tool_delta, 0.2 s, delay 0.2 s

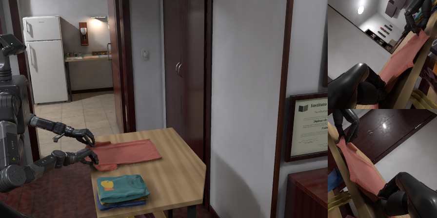R -395 807 1664, 56 77 31, 44 -59 67, 0, tips 15 41 124, 21 52 126, 4 48 126, -12 46 122, -28 48 109. L -459 807 1908, 64 77 0, -71 59 37, 0, tips 12 -44 124, 21 -52 126, 2 -52 126, -13 -47 122, -28 -49 109. Base. Camera 834, -1 30 96, 100 3 0

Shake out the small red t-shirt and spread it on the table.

R499501498500500500505t499489500i500513500m500514500r499521500l499523501 L500499499500500500505t503513500i500488500m502486500r499480500l499482501 B500500500
